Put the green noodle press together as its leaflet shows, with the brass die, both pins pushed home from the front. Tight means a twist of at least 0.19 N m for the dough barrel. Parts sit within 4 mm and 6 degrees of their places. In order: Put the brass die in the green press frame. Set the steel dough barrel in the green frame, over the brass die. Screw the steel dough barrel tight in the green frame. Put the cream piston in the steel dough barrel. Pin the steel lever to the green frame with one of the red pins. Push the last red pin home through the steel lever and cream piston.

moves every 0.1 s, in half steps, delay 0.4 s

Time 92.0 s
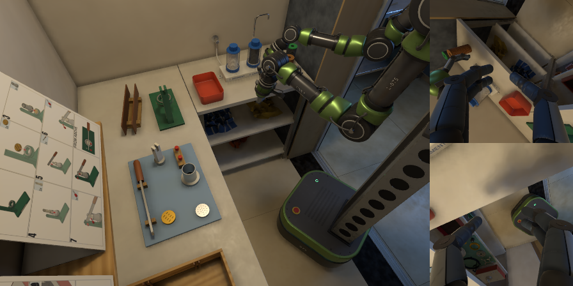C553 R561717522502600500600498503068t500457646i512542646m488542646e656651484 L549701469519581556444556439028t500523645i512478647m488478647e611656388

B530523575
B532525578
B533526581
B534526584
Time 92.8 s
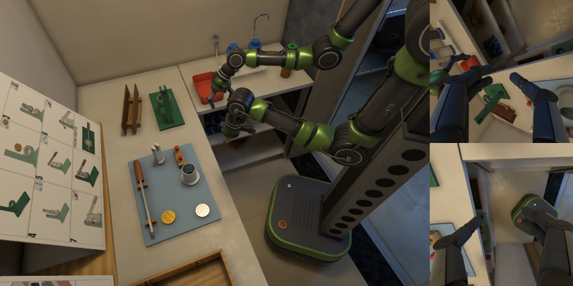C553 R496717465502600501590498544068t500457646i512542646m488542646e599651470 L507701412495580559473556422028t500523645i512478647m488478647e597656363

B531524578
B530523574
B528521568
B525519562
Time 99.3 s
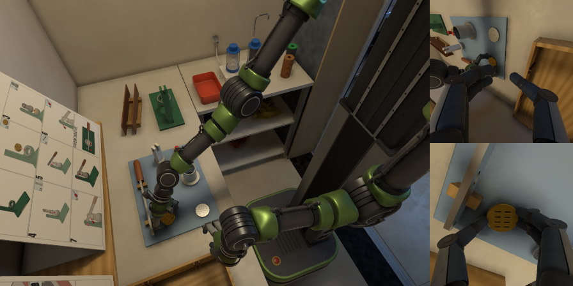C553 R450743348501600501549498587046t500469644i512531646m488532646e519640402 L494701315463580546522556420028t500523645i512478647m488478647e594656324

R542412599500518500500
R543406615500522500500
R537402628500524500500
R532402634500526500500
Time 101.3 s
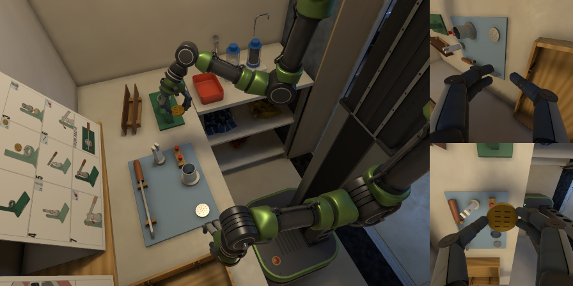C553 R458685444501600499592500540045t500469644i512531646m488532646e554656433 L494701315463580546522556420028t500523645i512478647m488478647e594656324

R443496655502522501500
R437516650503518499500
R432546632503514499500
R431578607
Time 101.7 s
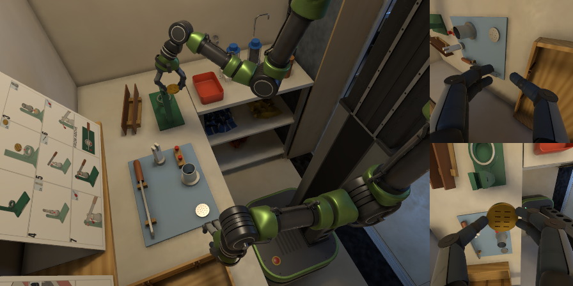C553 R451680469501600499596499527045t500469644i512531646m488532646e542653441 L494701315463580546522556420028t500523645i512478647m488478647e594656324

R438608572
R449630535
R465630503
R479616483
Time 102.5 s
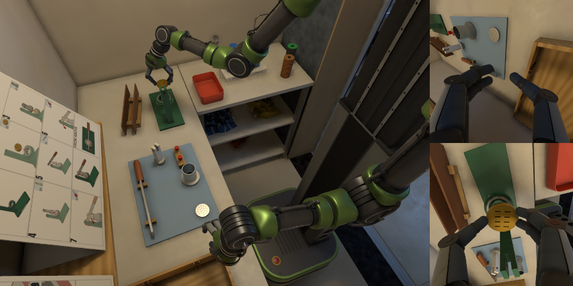C553 R433706495503600499598498518045t500469644i512531646m488532646e524644454 L494701315463580546522556420028t500523645i512478647m488478647e594656324

hold
hold
hold
R501496498
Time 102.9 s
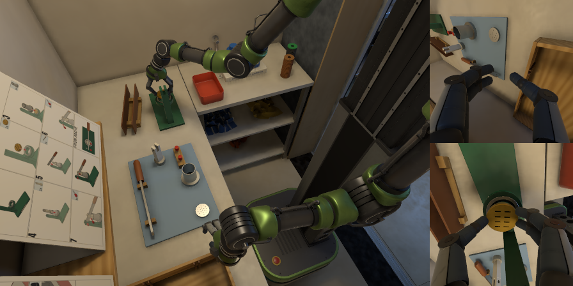C553 R432715492502600500598498518045t500469644i512531646m488532646e523643454 L494701315463580546522556420028t500523645i512478647m488478647e594656324

hold
hold
hold
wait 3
R504494497
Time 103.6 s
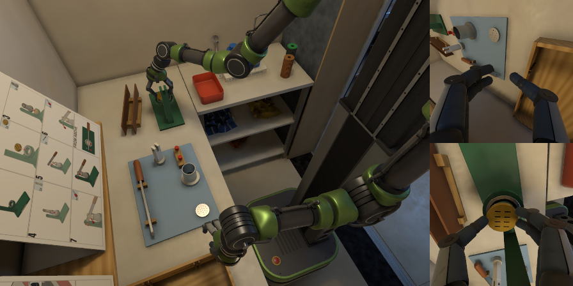C553 R432716492502600500598498518045t500469644i512531646m488532646e523643453 L494701315463580546522556420028t500523645i512478647m488478647e594656324

hold
hold
R504496497
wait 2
R504500500
R505506503
R507510504
R507512504
R505510503
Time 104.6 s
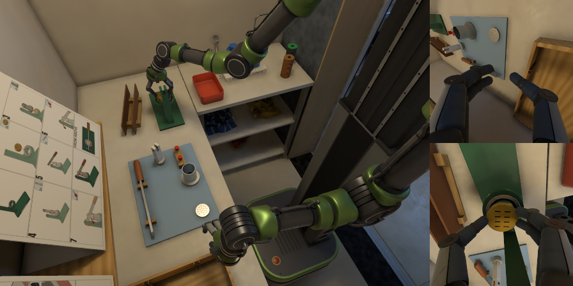C553 R432716492502600500598498518045t500469644i512531646m488532646e523644453 L494701315463580546522556420028t500523645i512478647m488478647e594656324

R504508500
hold
hold
hold
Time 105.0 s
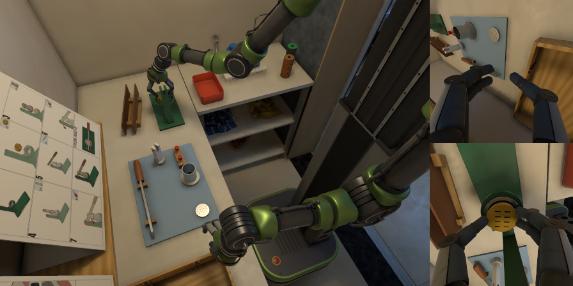C553 R433718492502600500598498518045t500469644i512531646m488532646e523644454 L494701315463580546522556420028t500523645i512478647m488478647e594656324

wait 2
R503498499t500510498i500491498m500491498
Rt500501500i500499500m500499500
Rt500499500i500502500m500502500
Rt500498500i500503500m500503500
Rt500497500i500504500m500504500
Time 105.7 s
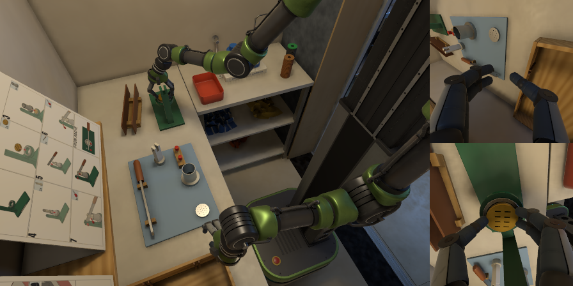C553 R433719492502600500598498518046t500469644i512531646m488532646e523643454 L494701315463580546522556420028t500523645i512478647m488478647e594656324

Rt500493500i500506500m500506500
hold
hold
Rt500498501i500502500
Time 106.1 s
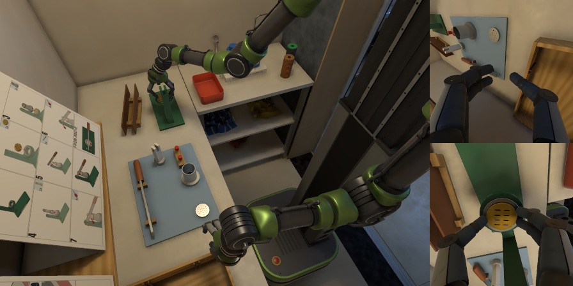C553 R433719492502600500598498518051t500466645i512534646m488534647e523643454 L494701315463580546522556420028t500523645i512478647m488478647e594656324

hold
hold
hold
hold
hold
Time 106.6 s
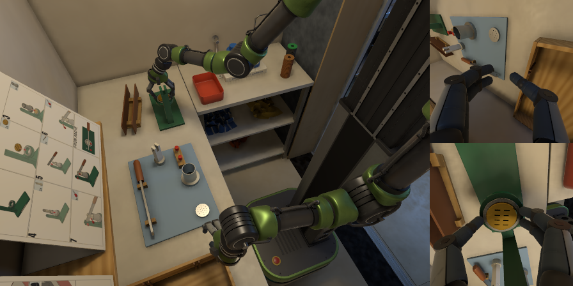C553 R433719492502600500598498518062t500460646i512539646m488539647e523643454 L494701315463580546522556420028t500523645i512478647m488478647e594656324

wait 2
R503482499t500496500i500504500m500504500
R503464499
R504434497500492500500
R504408493501482498500
R504378482502468496500
R510358467503458495500
R517352439503448495500
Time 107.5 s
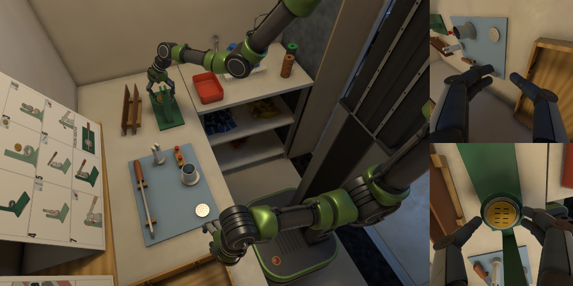C553 R433715492502600500598498519069t500457646i512542646m488542647e524644453 L494701315463580546522556420028t500523645i512478647m488478647e594656324

R526362412501442494500
R536392382501438494500
R547426360501434494500
R555466344501432494500
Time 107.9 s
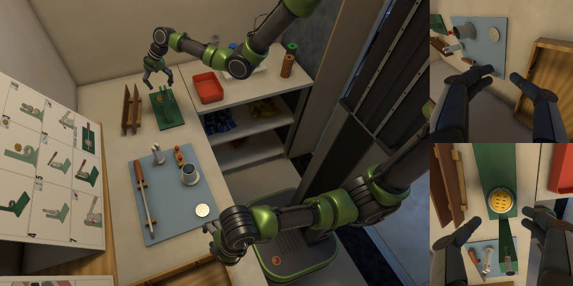C553 R434695488503600502593496538069t500456646i512543646m488543647e524644452 L494701315463580546522556420028t500523645i512478647m488478647e594656324

R560498338500430496500
R562524339499428497500
R564542340499428497500
R566556345496428498500
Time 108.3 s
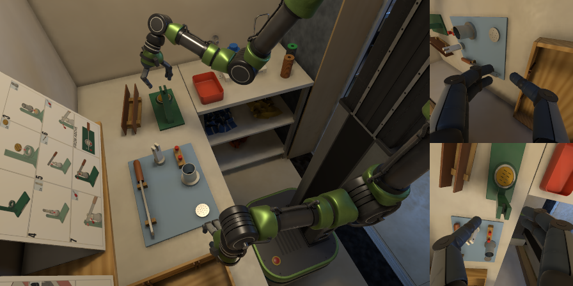C553 R440681468505600505574493567069t500456646i512543646m488543647e527647446 L494701315463580546522556420028t500523645i512478647m488478647e594656324

R566566350496428498500
R566572354496430500500
R564578358494432499500
R565584360493434501500
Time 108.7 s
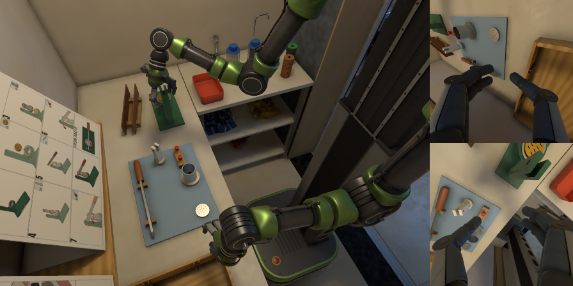C553 R449686443504600507543492590069t500456646i512543646m488543647e536652437 L494701315463580546522556420028t500523645i512478647m488478647e594656324

R560588365493436501500
R558592370493440501500
R553590379493446501500
R543582396493456501500
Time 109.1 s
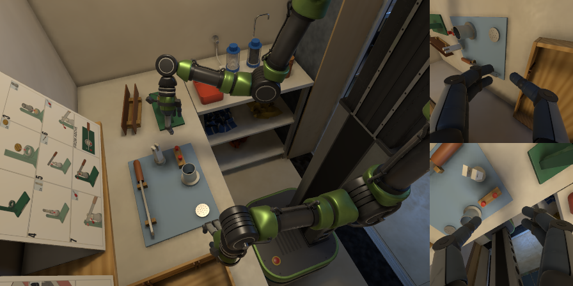C553 R459698420502600506506494600069t500456646i512543646m488543647e544654431 L494701315463580546522556420028t500523645i512478647m488478647e594656324

R534570414493466501500
R522552437496476500500
R514536458
R507520477498492499500
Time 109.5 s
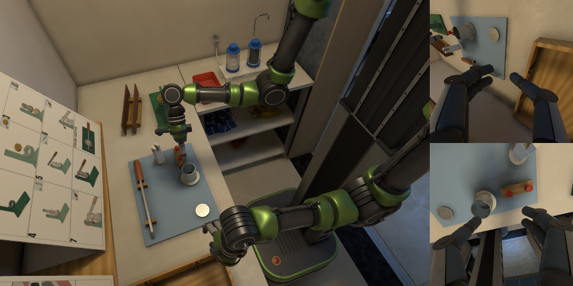C553 R467712400500600503475497597069t500456646i512543646m488543647e548655428 L494701315463580546522556420028t500523645i512478647m488478647e594656324

hold
hold
hold
hold
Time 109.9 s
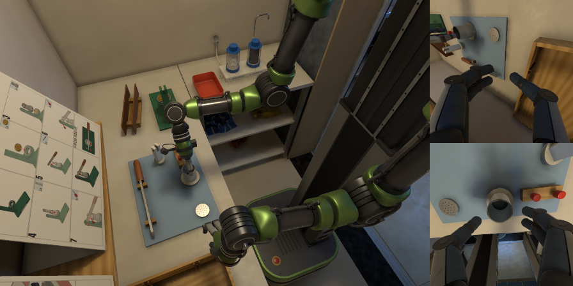C553 R470720392500600502465498594069t500456646i512543646m488543647e548655426 L494701315463580546522556420028t500523645i512478647m488478647e594656324

hold
hold
R501500503
hold
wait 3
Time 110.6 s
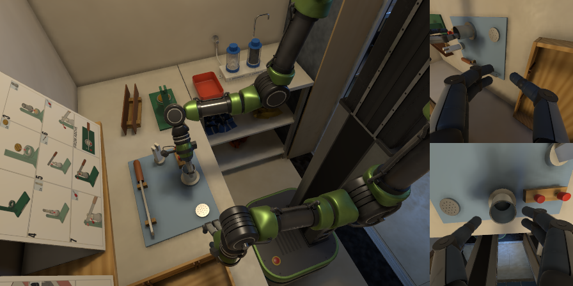C553 R469720391500600501465499593069t500456646i512543646m488543647e547655426 L494701315463580546522556420028t500523645i512478647m488478647e594656324

R502508501
R504518502
R504536500501500503500
R504546500
R504544500
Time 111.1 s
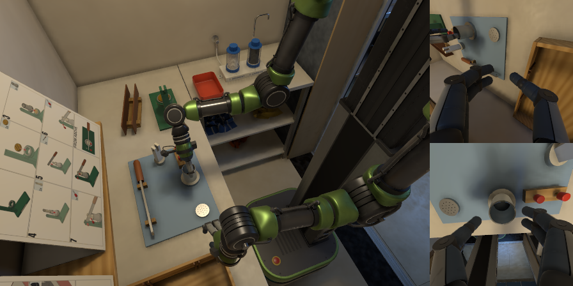C553 R469720392500600501465499594069t500456646i512543646m488543647e547655426 L494701315463580546522556420028t500523645i512478647m488478647e594656324

R502534501
hold
hold
R502502501
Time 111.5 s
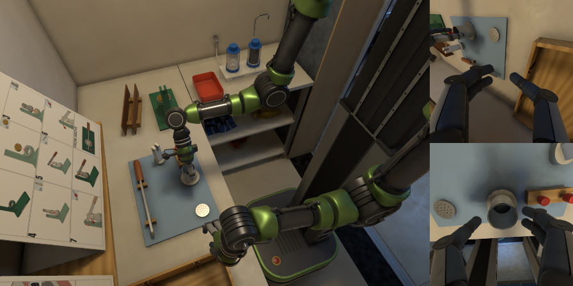C553 R470727392499600502465498594069t500456646i512543646m488543647e547655426 L494701315463580546522556420028t500523645i512478647m488478647e594656324

hold
hold
Rt500508500i500491500m500492500
Rt500512500i500488500m500488500
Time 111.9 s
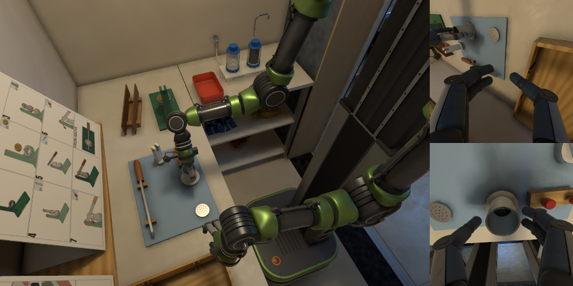C553 R470729392499600502465498594069t500456646i512543646m488543647e546654426 L494701315463580546522556420028t500523645i512478647m488478647e594656324

Rt500512500i500488500m500488500
Rt500503499i500498500m500498500
Rt500505498i500496499m500496499
Rt500512497i500491498m500491498
Rt500515497i500489498m500489498
hold
